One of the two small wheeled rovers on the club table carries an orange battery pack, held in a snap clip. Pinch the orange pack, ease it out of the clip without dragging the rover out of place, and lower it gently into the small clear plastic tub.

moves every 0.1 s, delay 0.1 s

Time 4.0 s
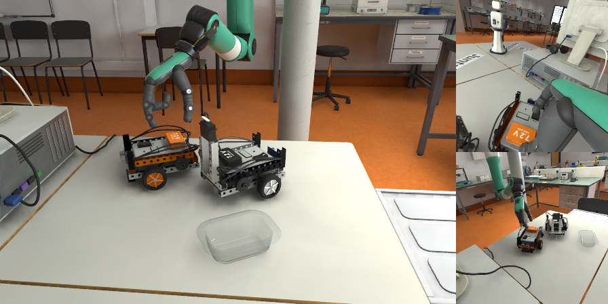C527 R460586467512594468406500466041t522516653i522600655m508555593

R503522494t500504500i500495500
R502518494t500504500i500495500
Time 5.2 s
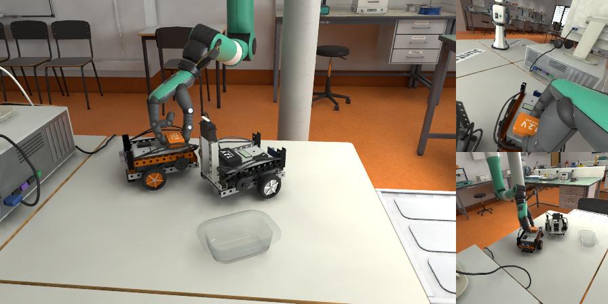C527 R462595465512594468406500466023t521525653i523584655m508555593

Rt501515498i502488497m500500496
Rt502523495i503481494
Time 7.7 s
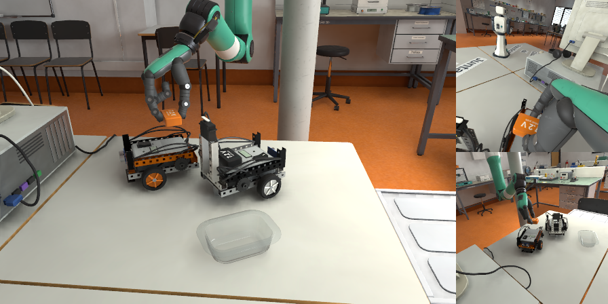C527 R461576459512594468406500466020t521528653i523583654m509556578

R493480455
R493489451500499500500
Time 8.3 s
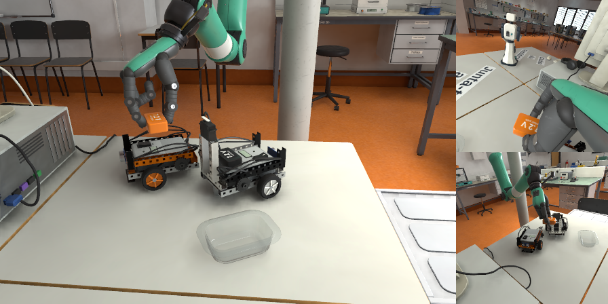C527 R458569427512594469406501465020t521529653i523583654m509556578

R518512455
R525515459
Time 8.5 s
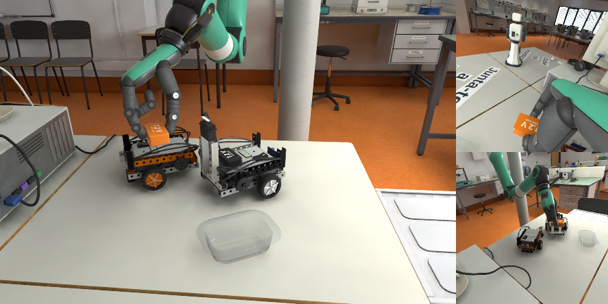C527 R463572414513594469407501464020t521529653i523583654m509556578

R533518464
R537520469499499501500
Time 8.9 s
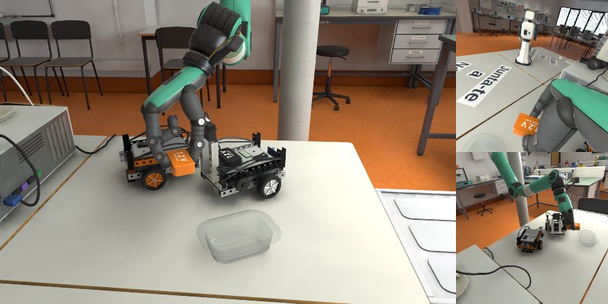C527 R478580400512594469407500463020t521529653i523583654m509556578

R541525478
R540526479499499499500
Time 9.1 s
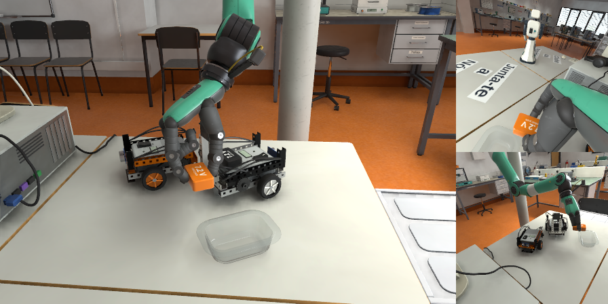C527 R485584396512594469407500463020t521528653i523582654m509556578

R536527482
R530528485
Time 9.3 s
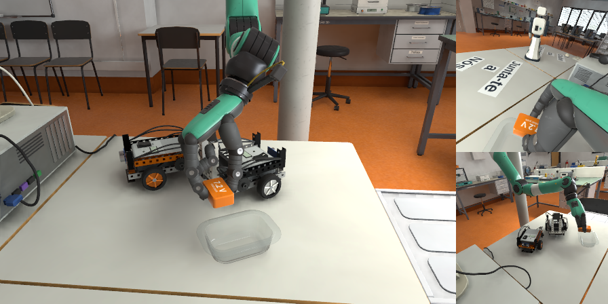C527 R495591391513594469407500463020t521528653i523583654m509556578

R519524491
R509518496
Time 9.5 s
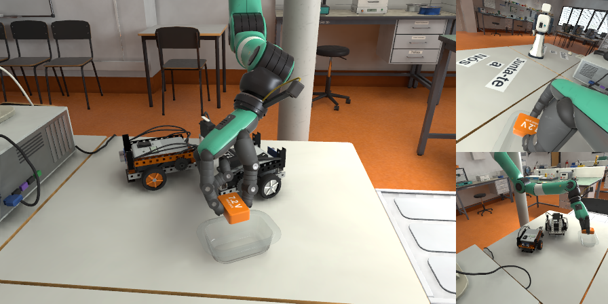C527 R499596389513594469407500463020t521528653i523582654m509556578

R504510499
hold
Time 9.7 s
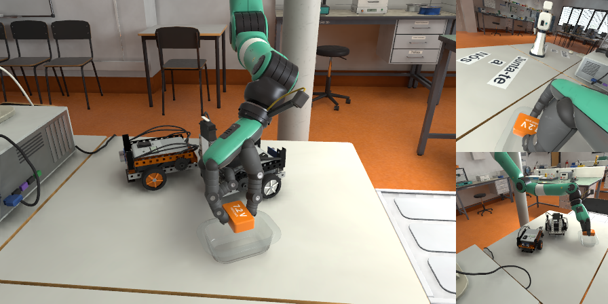C527 R501599388513594469407500463020t521528653i523583654m509556578

hold
hold
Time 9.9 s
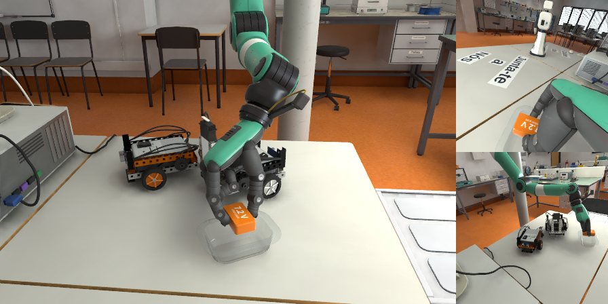C527 R501599388513594468407500463020t521528653i523583654m509556578

R500508500t504523494i503479494
R500515500
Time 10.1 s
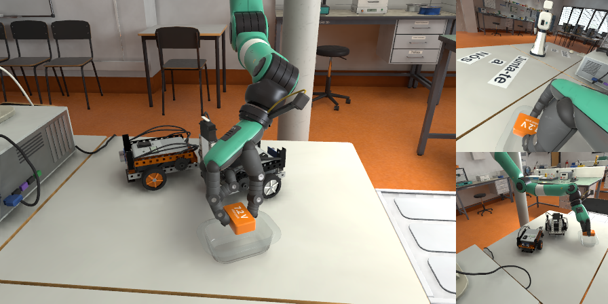C527 R501600388513594468407500463020t521528653i523583654m509556578

R500518500
R500517500
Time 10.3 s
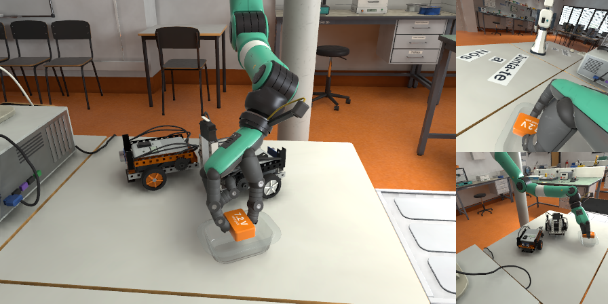C527 R501604388513594469407501463020t522529653i523583655m509556578

R501516500
R501514500
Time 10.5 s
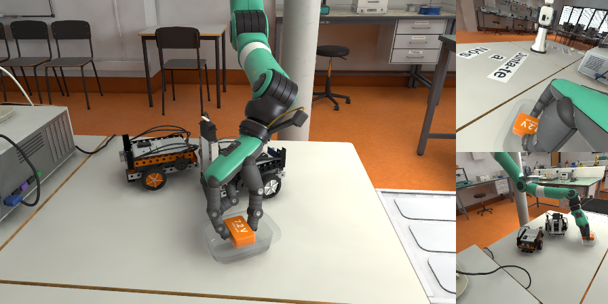C527 R501608388513594469407501463020t522529653i523583655m509556578

R500511500
R499507500
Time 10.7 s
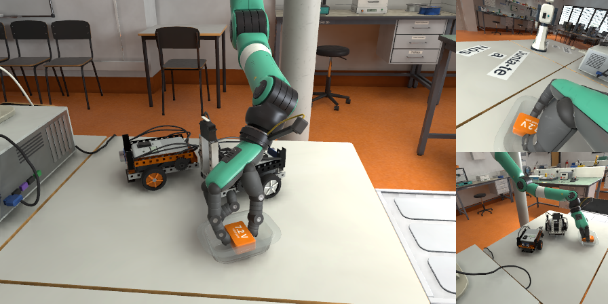C527 R501611388513594469407501463020t522529653i523583655m509556578

R500505501
R500503500
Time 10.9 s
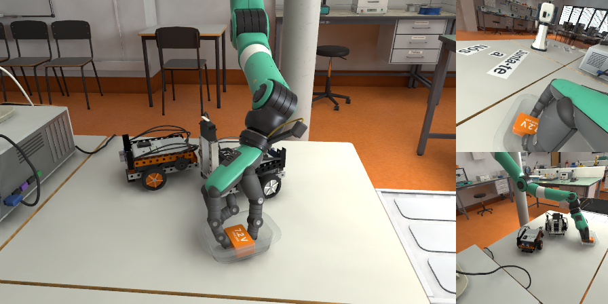C527 R501613388513594469407500463020t522529653i523583655m509556578

hold
R500500500
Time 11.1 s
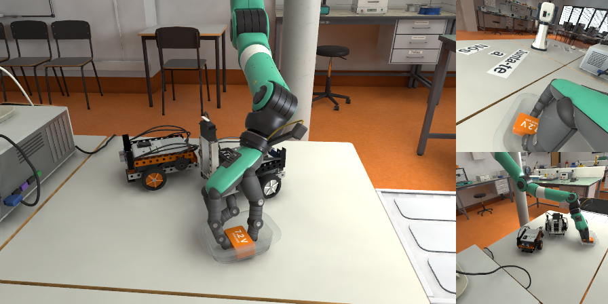C527 R501613388513594468407500462020t522529653i523583655m509556578

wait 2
Rt501512498i502489498
Rt500499500i500499500
Ri500501500
Rt500498500i500501500
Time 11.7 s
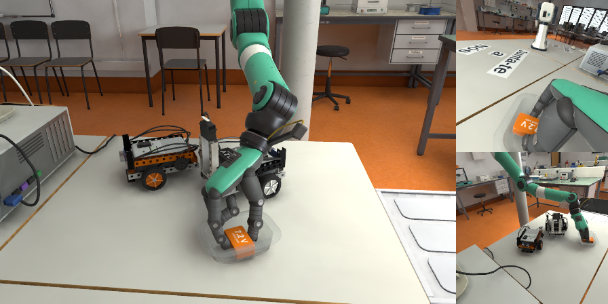C527 R501613388513594468407500462021t522528653i523584655m509556578

Rt500499500i500502500
Rt500498500i499502500
Rt500496500i499507500m500499505
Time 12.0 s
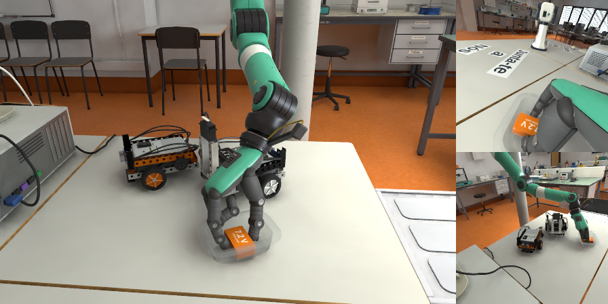C527 R501613388513594468407500463024t522526653i523586655m509556578

Rt500497500i499505500m500498509
Rt500499500m500498509
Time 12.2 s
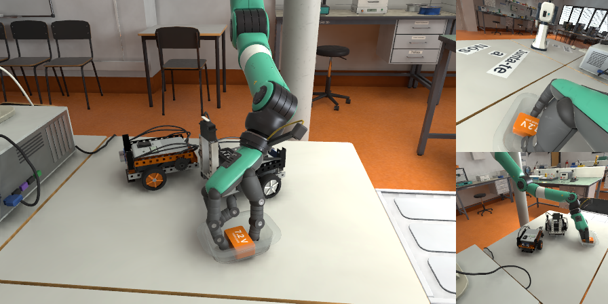C527 R501613388513594468407500463028t522524653i522589655m509555581

Rt500501500m500500509
R500496500m500501506
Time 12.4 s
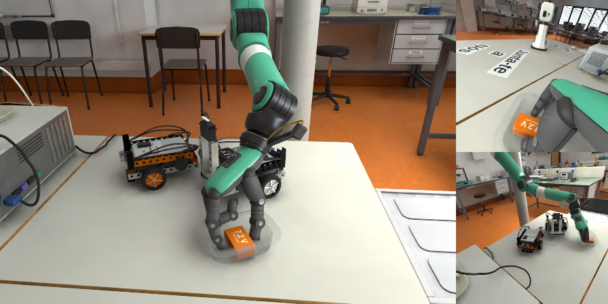C527 R501613388513594468407500463028t522523653i522591655m509553587

R500489500m500500504
R500479501m500500503
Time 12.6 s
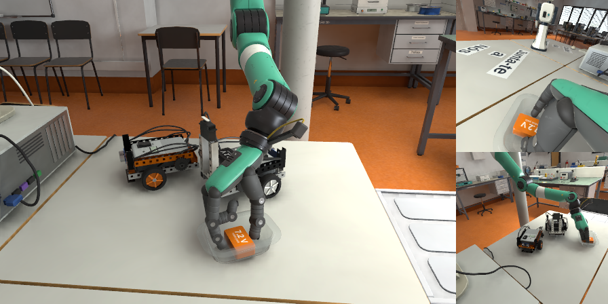C527 R501612388513594468407500463028t522524653i522591655m509554591

R500469501
R500461502m500501501
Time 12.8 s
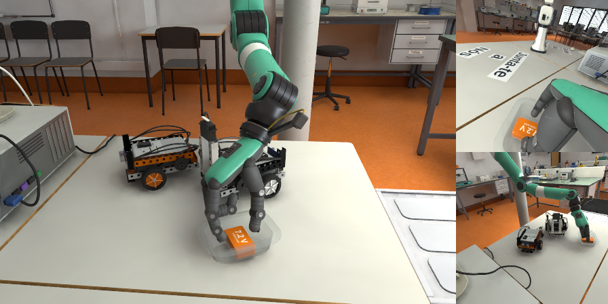C527 R501606388513594468407500463028t522524653i522591655m509554592

R501456506
R501457512
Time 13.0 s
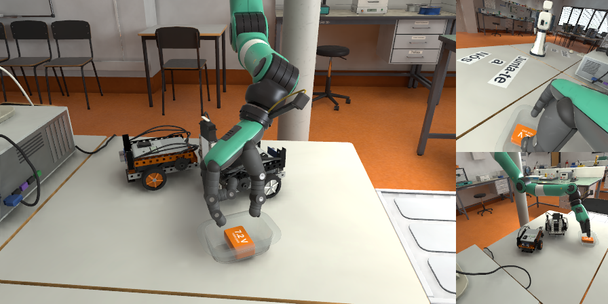C527 R501597389513594468407500463028t522524653i522591655m509554593

R501461518
R500470519
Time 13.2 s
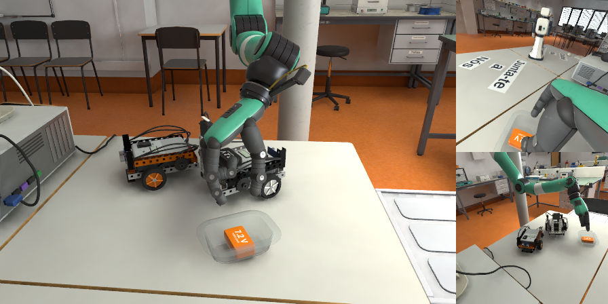C527 R501588392513594468407500463028t522524653i522591655m509554593

R500478515
R500487510
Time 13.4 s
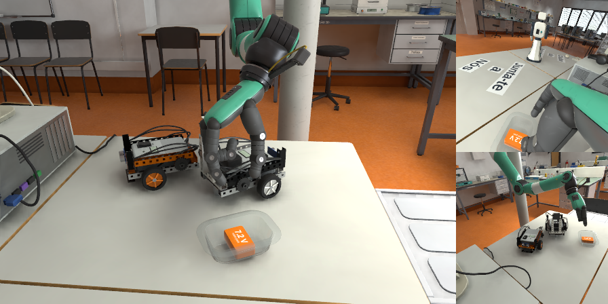C527 R501582396513594468407500463028t522524653i522591655m509554593

hold
hold
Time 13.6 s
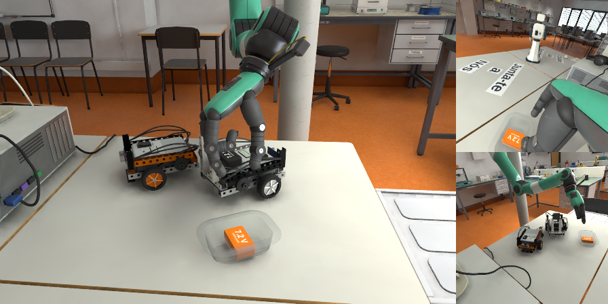C527 R501579398513594468407500462028t522524653i522591655m509554593

hold
hold
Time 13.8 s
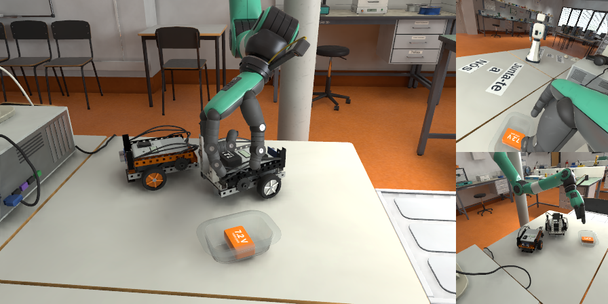C527 R501580398513594468407500462028t522524653i522591655m509554593

hold
hold
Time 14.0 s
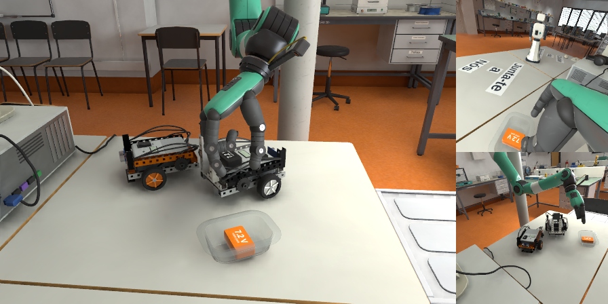C527 R501580398513594468407500462028t522524653i522591655m509554593

hold
hold
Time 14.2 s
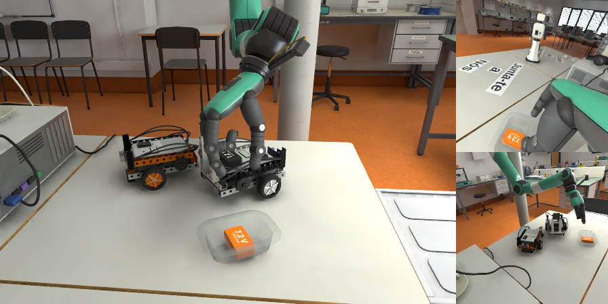C527 R501580398513594468407501463028t522524653i522591655m509554593

hold
hold
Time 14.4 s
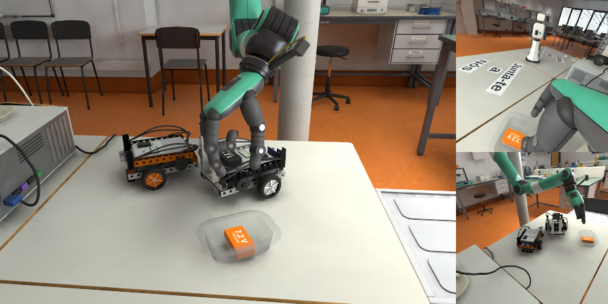C527 R501580398513594468407501463028t522524653i522591655m509554593

done
